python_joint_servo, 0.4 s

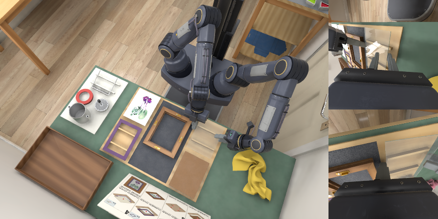R joints 92 -50 127 105 28 34 26, 399 110 25, 37 17 -91, 2 98 19, 0. L joints 20 17 -2 102 21 71 -32, 403 244 42, -2 -66 -75, 2 75 -66, 24. Torso joints 350. Base. Camera 776 136 1113, -33 -17 -93, -46 89 0
right.servo_j([1.614, -0.872, 2.209, 1.839, 0.497, 0.591, 0.451])
right.gripper.move(0.000)
left.servo_j([0.350, 0.303, -0.040, 1.786, 0.367, 1.235, -0.563])
left.gripper.move(0.024)
torso.move(0.350)
base.move(0.000, 0.000, 0.000)

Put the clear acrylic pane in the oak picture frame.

right.servo_j([1.614, -0.871, 2.210, 1.838, 0.498, 0.590, 0.450])
left.servo_j([0.456, 0.347, -0.015, 1.734, 0.568, 1.436, -0.676])
